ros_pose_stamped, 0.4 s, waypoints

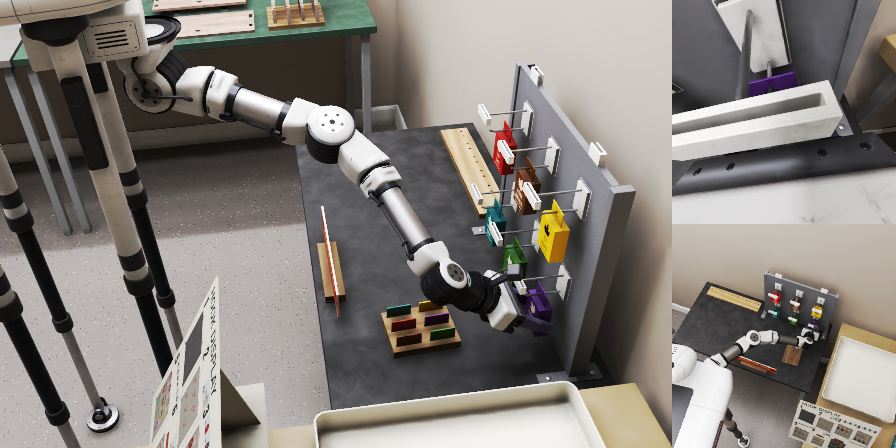R 855 -502 806, 85 -11 -52, -13 -99 -1, 56. Base. Camera 289 -1301 1769, 17 76 -62, 97 -26 -5
pose: {position: {x: 0.8547, y: -0.5024, z: 0.8055}, orientation: {x: 0.868, y: -0.061, z: 0.491, w: 0.028}}
gripper: {position: 0.0563}
base: {forward: 0.0000, left: 0.0000, turn_left: 0.000}

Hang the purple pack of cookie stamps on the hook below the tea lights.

pose: {position: {x: 0.8550, y: -0.5025, z: 0.8051}, orientation: {x: 0.868, y: -0.061, z: 0.492, w: 0.028}}
gripper: {position: 0.0803}
